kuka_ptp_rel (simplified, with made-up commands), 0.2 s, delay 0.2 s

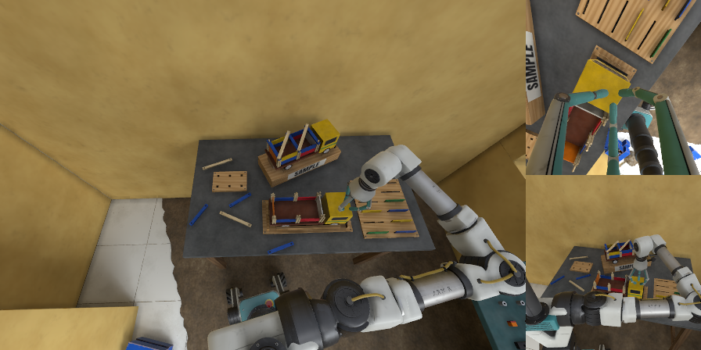R joints 81 98 -65 119 -83 99 35, 339 -430 978, 2 0 -100, -97 23 -2, 23, tips 0 -18 200, 15 9 200, -15 9 200. Torso joints 302. Base. Camera 103 -28 1811, 48 -12 -87, -26 -97 -1

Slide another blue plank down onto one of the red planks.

PTP_REL {A1 -1.63, A2 2.66, A3 -1.53, A4 -5.45, A5 -0.38, A6 -2.63, A7 -8.10}
